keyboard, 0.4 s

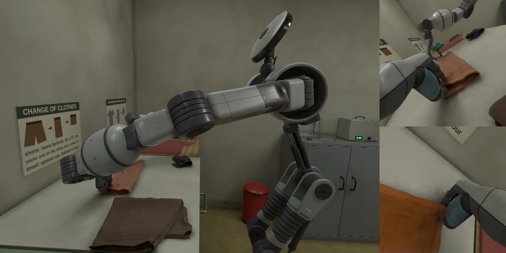R -381 421 1253, 28 96 8, -95 26 19, 24, tips 21 36 153, 30 80 155, 6 80 154. L -362 422 877, 0 91 41, 0 41 -91, 20, tips 21 -39 153, 30 -79 156, 6 -79 154. Base. Camera 1291, 0 16 99, 100 -2 0

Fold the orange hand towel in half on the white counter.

R> z7 thumb -1 2 0 index 0 -2 0 middle 0 -1 0 L> z17 thumb 0 4 0 index 0 2 -1 middle 0 1 0
